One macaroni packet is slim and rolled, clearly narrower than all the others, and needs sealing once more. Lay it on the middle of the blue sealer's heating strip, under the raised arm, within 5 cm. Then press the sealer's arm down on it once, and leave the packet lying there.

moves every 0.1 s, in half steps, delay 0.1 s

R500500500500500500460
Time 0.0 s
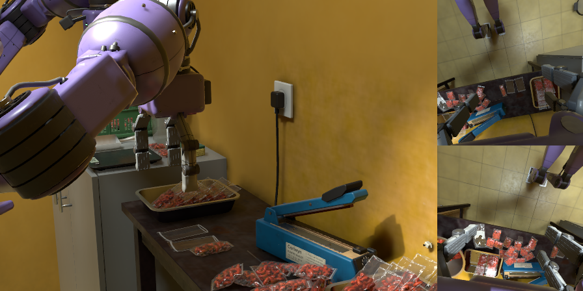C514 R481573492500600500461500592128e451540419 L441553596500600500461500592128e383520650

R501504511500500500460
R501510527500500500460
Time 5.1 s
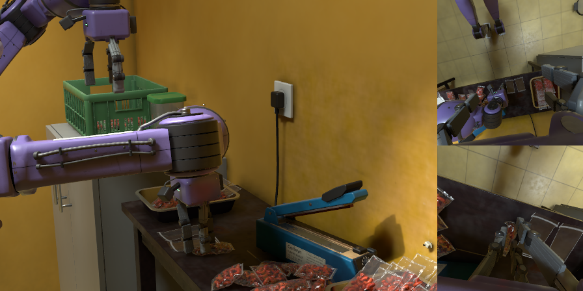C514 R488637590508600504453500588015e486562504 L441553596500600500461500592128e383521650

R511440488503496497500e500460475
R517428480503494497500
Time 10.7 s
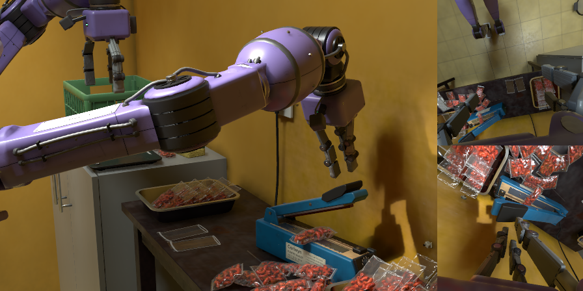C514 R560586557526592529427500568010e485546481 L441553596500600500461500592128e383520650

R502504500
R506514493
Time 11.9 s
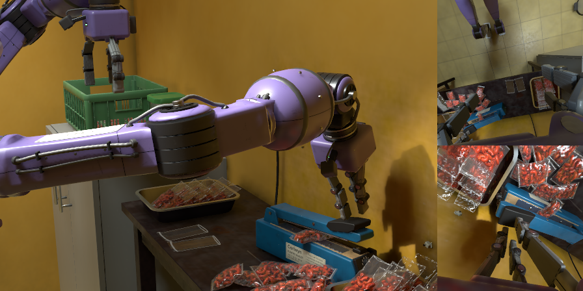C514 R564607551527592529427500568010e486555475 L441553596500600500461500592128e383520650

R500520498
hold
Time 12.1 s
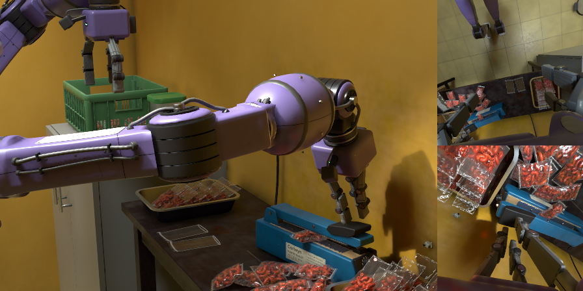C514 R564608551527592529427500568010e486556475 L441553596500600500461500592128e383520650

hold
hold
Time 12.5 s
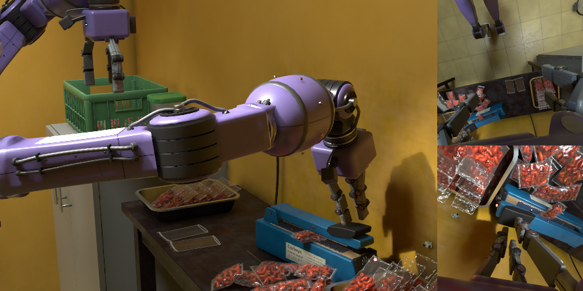C514 R564608551527592529427500568010e486556475 L441553596500600500461500592128e383520650

hold
hold
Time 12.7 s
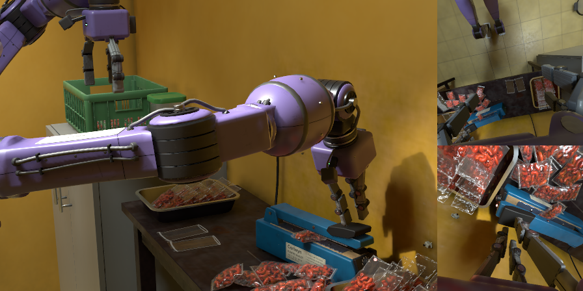C514 R564608551527592529427500568010e486556475 L441553596500600500461500592128e383520650

hold
hold
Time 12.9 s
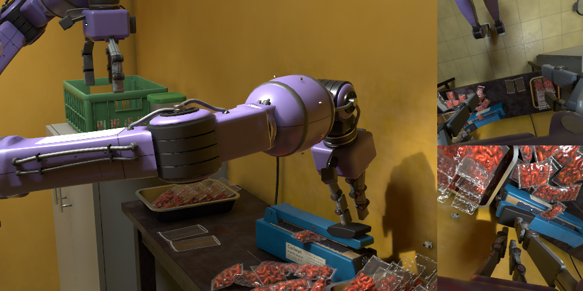C514 R564608551527592529427500568010e486556475 L441553596500600500461500592128e383520650

hold
hold
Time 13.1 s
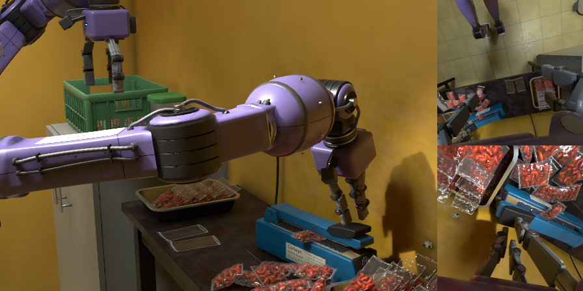C514 R564608551527592529427500568010e486556476 L441553596500600500461500592128e383520650

hold
hold
hold
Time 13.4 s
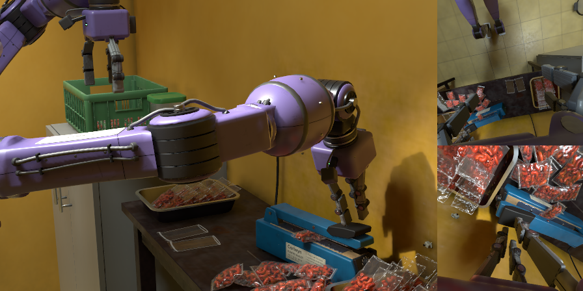C514 R564608551527592529427500568010e486556476 L441553596500600500461500592128e383520650

hold
hold
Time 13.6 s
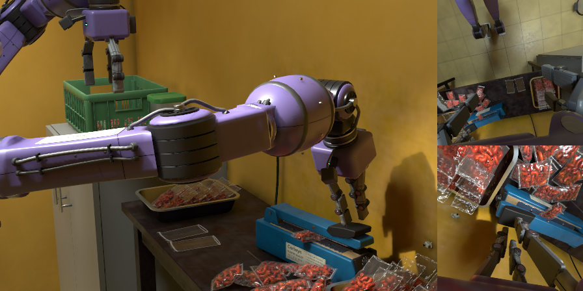C514 R564608551527592529427500568010e486556476 L441553596500600500461500592128e383520650

R500498498
R500482500
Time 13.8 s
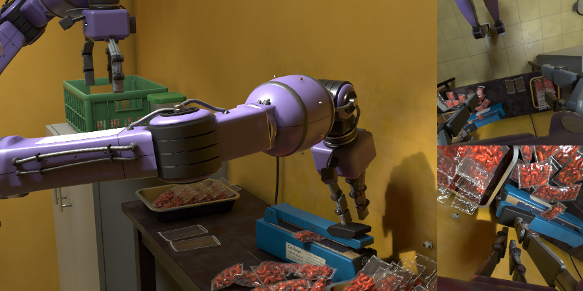C514 R564608551527592529427500568010e486556476 L441553596500600500461500592128e383520650

R497464505
R493448511
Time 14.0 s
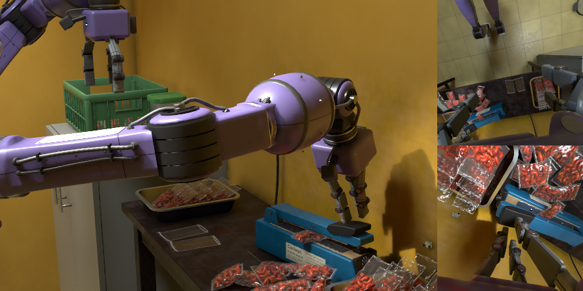C514 R564605551526592529427500568010e486554476 L441553596500600500461500592128e383520650

R490442514
R487442517
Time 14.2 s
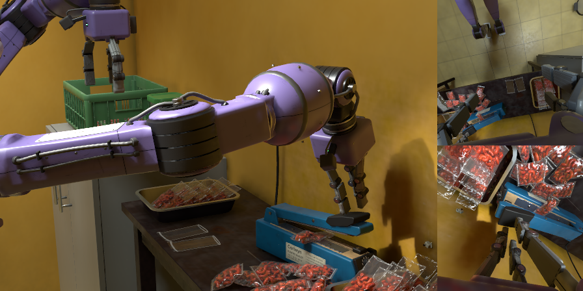C514 R563599552526592529427500568010e486552477 L441553596500600500461500592128e383520650

R482440522e495466513
R474438522500500500540
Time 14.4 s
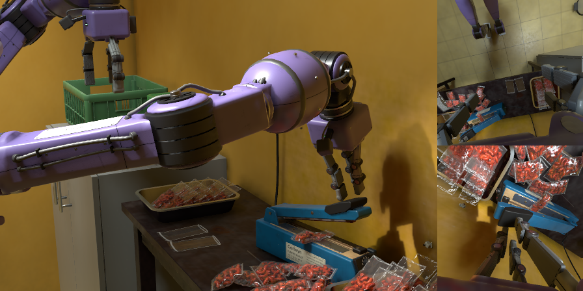C514 R561591555526592528427500568010e486548479 L441553596500600500461500592128e383520650

R452442509500500500540
R433456489500500500540
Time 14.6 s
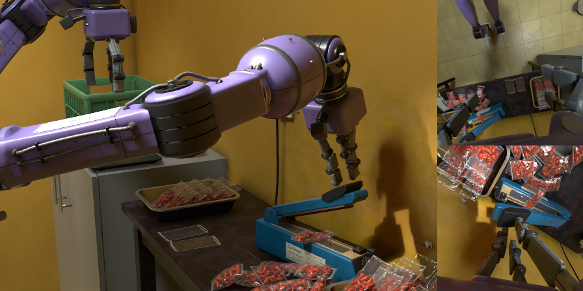C514 R558586556526592528427500568010e485545477 L441553596500600500461500592128e383520650

R421468470500500500540
R413478460500500500540e475484418
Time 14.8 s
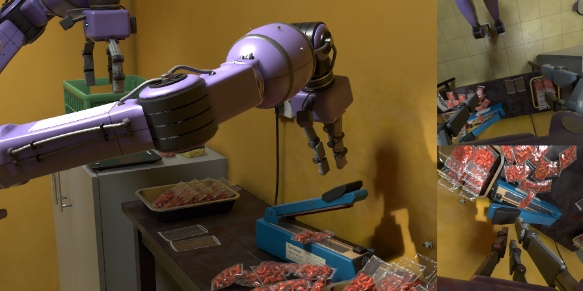C514 R550582554527592528427500569021e483543469 L441553596500600500461500592128e383520650

R420484459502498500540e472486421
R431488464500498502540e474488438
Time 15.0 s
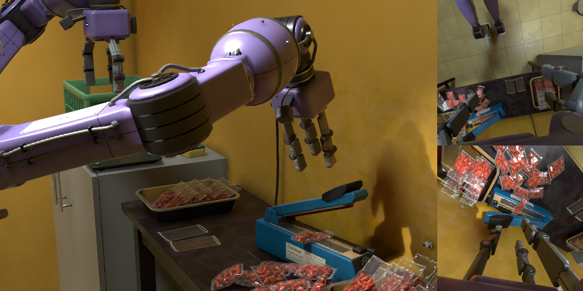C514 R540580550528592528427501569058e480542460 L441554596500600500461500592128e383520650

R451490475500500502540
R467494485500500502540
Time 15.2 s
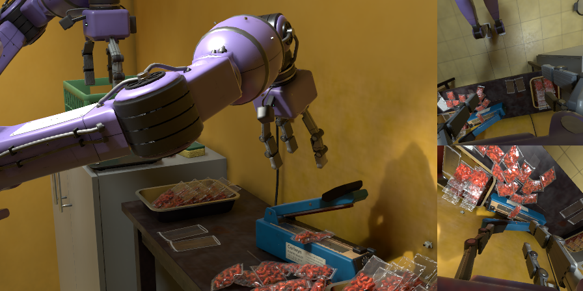C514 R534579546528592528427501568088e478540455 L441553596500600500461500592128e383520650

R485498492500500502531
R497500497
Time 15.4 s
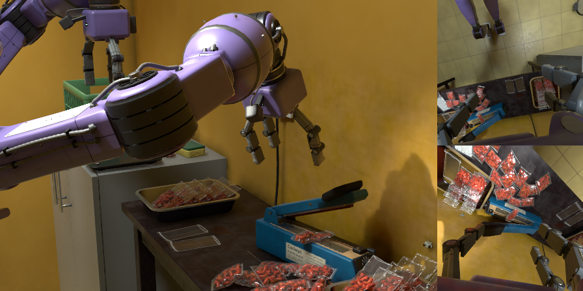C514 R531578545528592529427501568123e477540453 L441553596500600500461500592128e383520650

hold
hold
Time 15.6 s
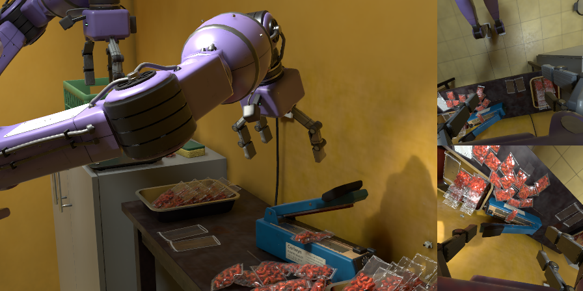C514 R531578544527592528427500568128e477540453 L441553596500600500461500592128e383520650

hold
hold
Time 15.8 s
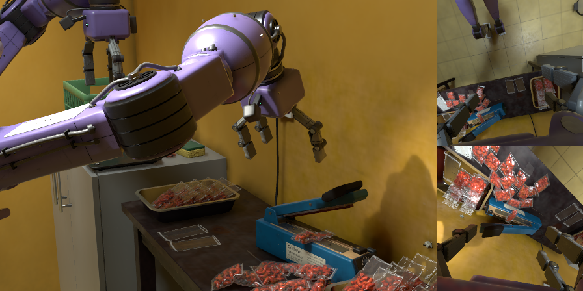C514 R531578544527592528427500568128e477540453 L441553596500600500461500592128e383520650

hold
hold
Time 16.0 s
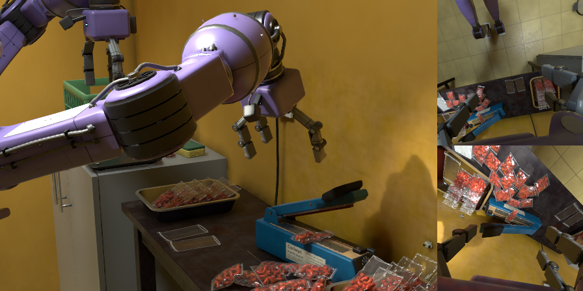C514 R531578544527592528427500568128e477540454 L441553596500600500461500592128e383520650

hold
hold
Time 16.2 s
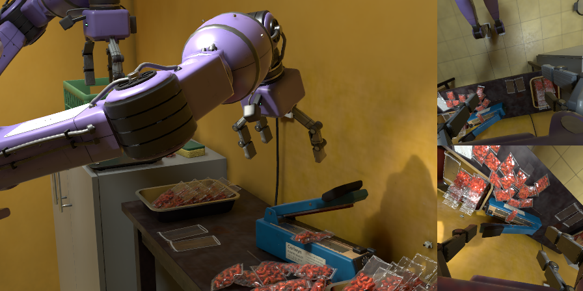C514 R531578544527592528427500568128e477540454 L441553596500600500461500592128e383520650

hold
hold
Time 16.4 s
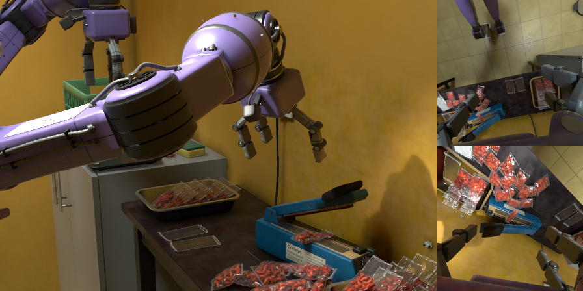C514 R531578544527592528427500568128e477540454 L441553596500600500461500592128e383520650

done
